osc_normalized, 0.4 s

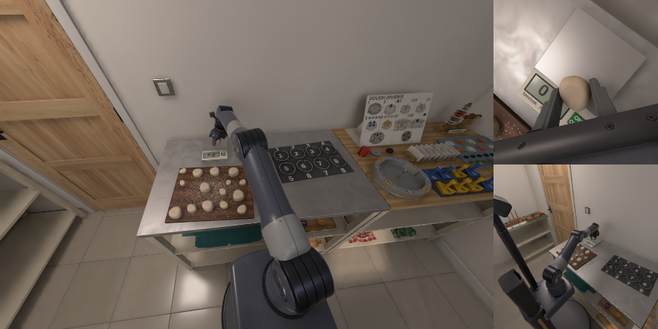R 779 183 82, 25 29 -92, 76 -65 0, 41. Base. Head -10 48. Camera 20 140 706, 66 -12 -75, -18 -98 0

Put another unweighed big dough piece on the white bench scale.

[0.078, -0.044, -0.058, 0.000, 0.000, 0.000, 0.28, 0.000, 0.000, 0.000, 0.000, 0.000]
